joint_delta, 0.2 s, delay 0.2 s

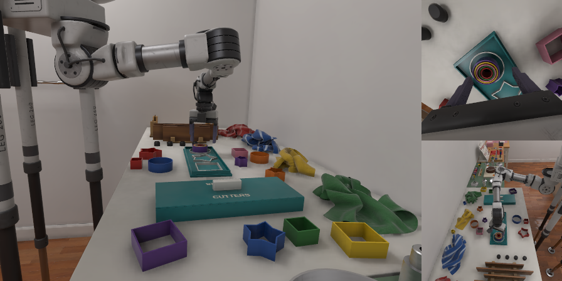R joints -5 100 -101 114 -85 77 27, 466 392 65, 0 0 -100, 100 0 0, 85. Torso joints 635. Base. Camera 716 -567 272, -22 95 -21, 97 23 4

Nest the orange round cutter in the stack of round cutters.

R551506515411531522358500
